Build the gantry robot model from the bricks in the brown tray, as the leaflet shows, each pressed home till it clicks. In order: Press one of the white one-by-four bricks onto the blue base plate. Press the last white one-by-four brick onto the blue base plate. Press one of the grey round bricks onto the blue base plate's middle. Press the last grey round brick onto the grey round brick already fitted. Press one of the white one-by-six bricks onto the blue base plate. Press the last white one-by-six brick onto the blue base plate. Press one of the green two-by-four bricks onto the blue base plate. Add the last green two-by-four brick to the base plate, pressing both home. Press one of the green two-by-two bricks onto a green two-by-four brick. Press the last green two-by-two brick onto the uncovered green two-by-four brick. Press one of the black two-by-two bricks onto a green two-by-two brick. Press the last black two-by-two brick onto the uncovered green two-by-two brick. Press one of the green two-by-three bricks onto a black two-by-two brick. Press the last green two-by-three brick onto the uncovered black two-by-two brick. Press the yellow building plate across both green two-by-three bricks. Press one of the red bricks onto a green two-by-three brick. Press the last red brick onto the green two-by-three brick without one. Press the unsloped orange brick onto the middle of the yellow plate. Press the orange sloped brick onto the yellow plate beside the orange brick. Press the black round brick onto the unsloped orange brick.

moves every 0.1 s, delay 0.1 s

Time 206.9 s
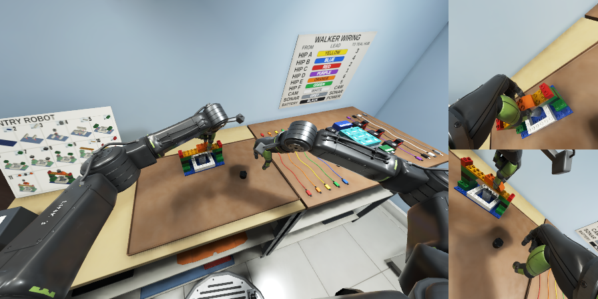C543 R534608351499600500465499594027t515518624i515575625m507543574r490540566l479539559e610570293 L480608375489599496537501407015t514474624i515434625m507455563r490457556l478458551e433568307

L503510500
L503508500
L500506499
L497506497t507477493
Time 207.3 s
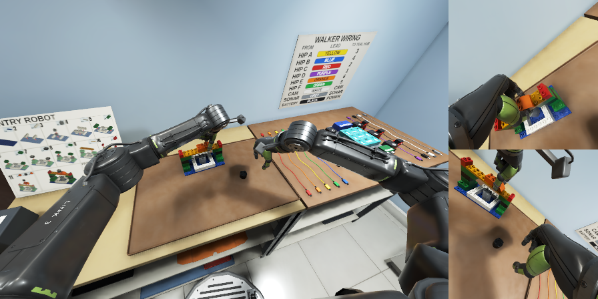C543 R534608351499600500465499594027t515518624i515575625m507543574r490540566l479539559e611570293 L481609376488599496537500407014t512474624i515434625m507455563r490457556l478458551e435568307

L494506496
L493506496
L493506496
hold
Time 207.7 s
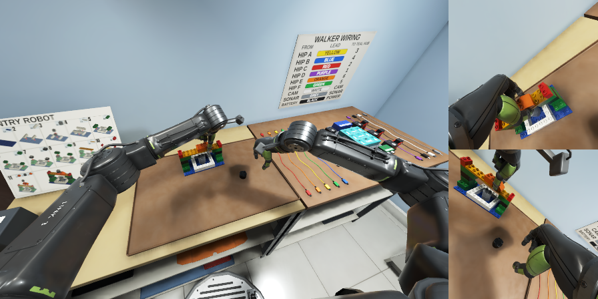C543 R533608351499600500465499594027t515518624i515575625m507543574r490540566l479539559e610570293 L480609375489599496536500407014t517474624i515433625m507455563r490457556l478458551e433568307

L498506498t501478493
L500505499
L501502499
L500498499
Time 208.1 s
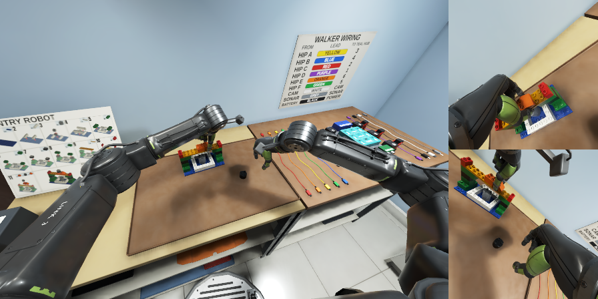C543 R533608351499600500465499594027t515518624i515575625m507543574r490540566l479539559e610570293 L480609375489599496536500407014t517473624i515433625m507455563r490457556l478458551e433568307

L500498499
hold
hold
hold
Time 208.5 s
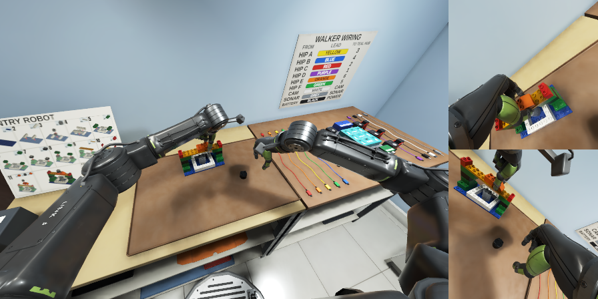C543 R534608351499600500465499594027t515518624i515575625m507543574r490540566l479539559e610570292 L481609375489599495537500407014t517474624i515433625m507455563r490457556l478458551e434568307

L500496499500503501500e500494501
L500494500499505501500t501477493i504522493
L500494500499506501500
L500498499499505500500
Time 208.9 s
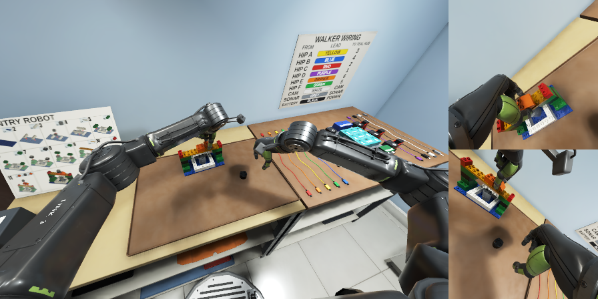C543 R534608351499600500465499594027t515518624i515575625m507543574r490540566l479539559e611570292 L481608375487599495532499405014t516474624i515433625m507455563r490457556l478458551e433566307

L500499499499503500500
hold
hold
L498500498501499500500
